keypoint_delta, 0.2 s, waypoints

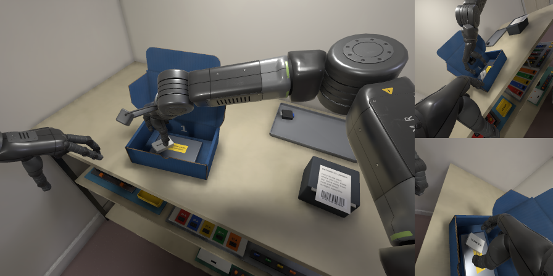R -130 424 409, 0 100 1, -59 -1 81, 60, tips 15 9 125, 24 84 126, 6 85 125, -10 40 66, -21 39 59. L -296 391 262, 11 99 8, -74 14 -66, 96, tips 15 12 123, 24 -106 124, 7 -107 125, -10 -40 66, -22 -39 60. Base. Head -13 42. Camera 524, 2 73 68, 100 -2 0

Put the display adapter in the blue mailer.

R587483453495499489505500506t500499500i500500500m500500500r500499500l500500499 L500500500501499499501499500t500500500i500499500m500500500r500499499l500500499 B500500500 E499500
